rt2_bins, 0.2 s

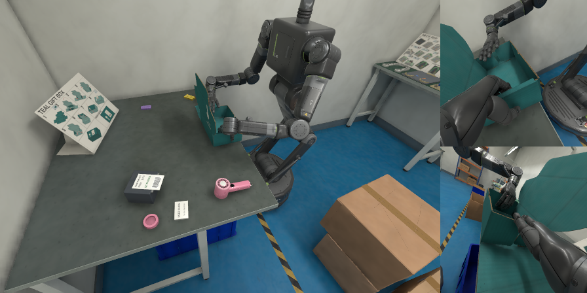R 385 -146 822, 2 45 -89, 41 81 42, 29, tips 56 104 73, 27 143 97, 5 154 102, -15 150 90, -50 122 83. L 380 131 835, -23 -6 -97, -2 100 -6, 12, tips 15 -34 123, 21 -60 124, 4 -62 123, -12 -63 120, -28 -62 109. Base. Camera 735 918 1569, -25 -69 -68, -94 33 2

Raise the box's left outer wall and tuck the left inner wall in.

0 128 128 128 128 128 128 173 128 128 128 128 128 128 128 128 128 128 128 128 128 128 128 128 128 128 128 128 128 255 128 128 128 128 128 128 128 128 128 128 128 128 128 128 128 128 128 128
